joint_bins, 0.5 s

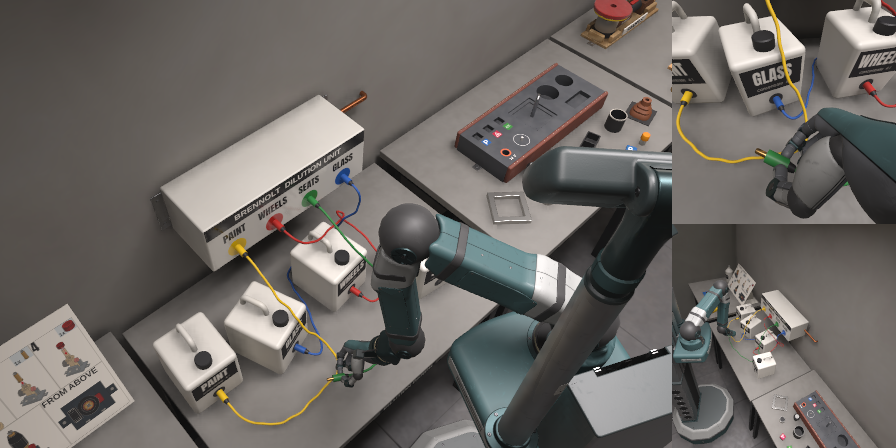R joints -58 61 130 -43 74, 248 372 107, -34 55 -77, 92 3 -39, 3, tips 18 34 106, 18 59 108, 6 44 63. Torso joints 805. Base. Camera -317 564 1469, 58 -18 -79, -30 -95 0

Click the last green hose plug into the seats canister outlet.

145 108 142 155 180 0 128 128 128 128 128 128 128 128 128 128 128 128 128
